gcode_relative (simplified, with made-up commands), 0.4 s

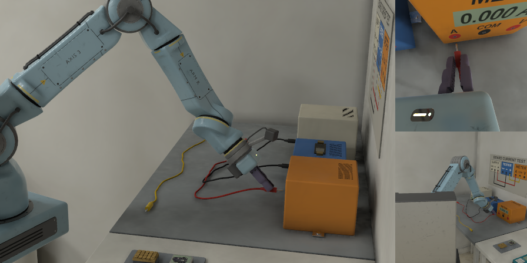R 434 -494 847, 12 -71 -70, -93 -33 18, 10. Base. Camera -850 -1083 1417, 82 50 -30, 52 -85 1

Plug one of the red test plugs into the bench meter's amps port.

G91 G1 X1.5 Y-3.7 Z-0.4 A0.0 B0.0 C0.0 S0.0
